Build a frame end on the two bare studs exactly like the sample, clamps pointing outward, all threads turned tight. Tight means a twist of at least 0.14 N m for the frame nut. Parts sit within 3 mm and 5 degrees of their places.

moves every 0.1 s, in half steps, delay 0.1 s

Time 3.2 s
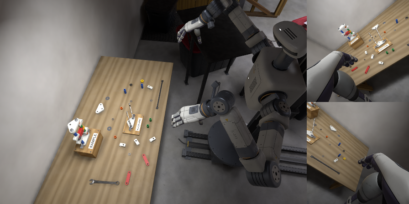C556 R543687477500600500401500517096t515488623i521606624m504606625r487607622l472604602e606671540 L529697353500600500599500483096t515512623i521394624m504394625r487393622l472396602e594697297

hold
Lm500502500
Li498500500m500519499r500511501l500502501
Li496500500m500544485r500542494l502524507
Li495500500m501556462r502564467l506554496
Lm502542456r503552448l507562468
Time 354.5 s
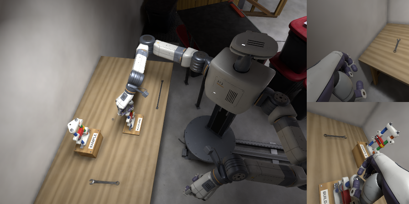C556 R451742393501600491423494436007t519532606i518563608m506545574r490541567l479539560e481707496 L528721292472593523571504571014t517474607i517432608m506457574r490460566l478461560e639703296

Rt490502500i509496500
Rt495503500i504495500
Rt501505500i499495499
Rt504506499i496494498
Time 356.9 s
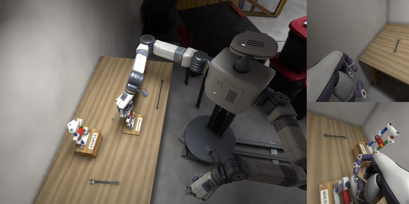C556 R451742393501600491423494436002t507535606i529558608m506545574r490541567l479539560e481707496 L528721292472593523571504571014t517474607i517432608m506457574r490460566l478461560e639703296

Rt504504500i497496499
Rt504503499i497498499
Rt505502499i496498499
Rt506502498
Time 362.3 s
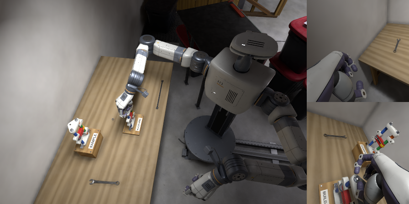C556 R451743393501600491423495436004t508534606i528560608m506545574r490541567l479539560e481707496 L528721292472593523571504571014t517474607i517432608m506457574r490460566l478461560e639703296

Ri501498500
Rt501502500i499497500
Rt503505499i496495499
Rt505506499i496494499
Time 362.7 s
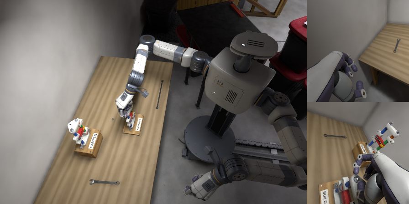C556 R451742393501600491423494436000t508536606i528557608m506545574r490541567l479539560e481707496 L528721292472593523571504571014t517474607i517432608m506457574r490460566l478461560e639703296

hold
Ri498497499
Rt503503499
hold
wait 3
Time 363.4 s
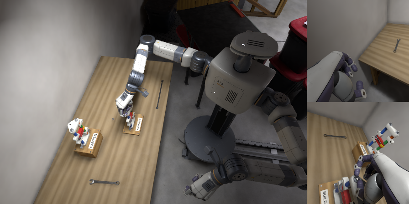C556 R451742393501600490423494436000t510537606i526556608m506545574r490541567l479539560e481707496 L528721293472593523571504571014t517474607i517432608m506457574r490460566l478461560e639703296

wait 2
Ri499498499
Rt500500499i501501499
Rt498498500i503503500
Rt498497500i503504500
Rt501497500i500505500
Rt505497500i495505500
Rt509497499i492504500
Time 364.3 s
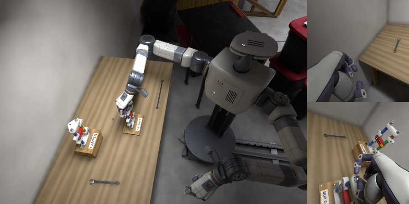C556 R451743393501600491423494436004t510534606i526561608m506545574r490541567l479539560e481707496 L528721292472593523571504571014t517474607i517432608m506457574r490460566l478461560e639703296

Rt501500500i499500500
Rt500499500i499500500
Rt502497501i495501500m500498500
hold
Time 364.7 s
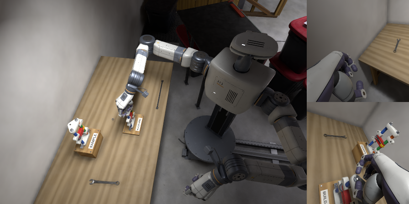C556 R451742393501600491423494436006t513533606i523562608m506545574r490541567l479539560e481707496 L528721292472593523571504571014t517474607i517432608m506457574r490460566l478461560e639703296

Rt504499500i496500499
R500500500500494498500
R500500500498488498500
R500500500498480498500
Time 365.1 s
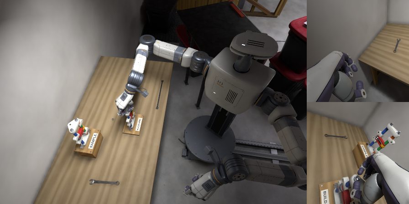C556 R451742393502599490426495433007t517531606i518563607m506543574r490541567l479539560e481707496 L528721292472593523571504571014t517474607i517432608m506457574r490460566l478461560e639703296

R500500500496476496500
R498500500496474496500
R498500500496474496500
R498502500498476496500
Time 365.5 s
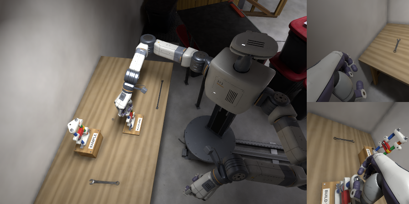C556 R451742393506599489438495421007t518531606i518563607m506543574r490541567l479539560e482707498 L528721293472593523571504571014t517474607i517432608m506457574r490460566l478461560e639703296

R500502500498480496500
R500500500498484496500
R500500500498490498500
R500500500
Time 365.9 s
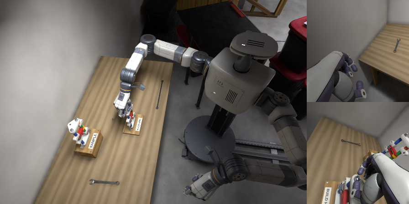C556 R451743393510599488447495415007t518531606i518563607m506543574r490541567l479539560e482708498 L528721292472593523571504571014t517474607i517432608m506457574r490460566l478461560e639703296

R500502500500498500500
hold
R500500500
Rt500501500
Rt500505500i500496500
R502500500
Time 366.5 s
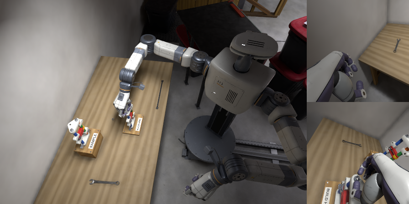C556 R451743393510599488449495414007t518531606i518563607m506543574r490541567l479539560e482708498 L528721292472593523571504571014t517474607i517432608m506457574r490460566l478461560e639703296

R502500500498498498500i500496500
Rt500497500i501495500
R500500500500508500500t500497500i500499500
R500502500502520500500t501501498i501497498m500500499r500500498l500500499
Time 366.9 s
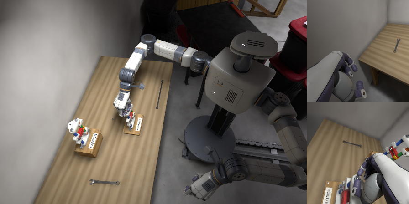C556 R451742393511599487449494414002t517533606i518559608m506543574r490541567l479539560e482708498 L528721293472593523571504571014t517474607i517432608m506457574r490460566l478461560e639703296

R502502500500528500500m500500498l500500498
R500500502500530500500t500504498i500496498r500500497
R500500502500532500500t500504499m500500498
R500500502500532500500i501494498m500500498r499500498l501500499
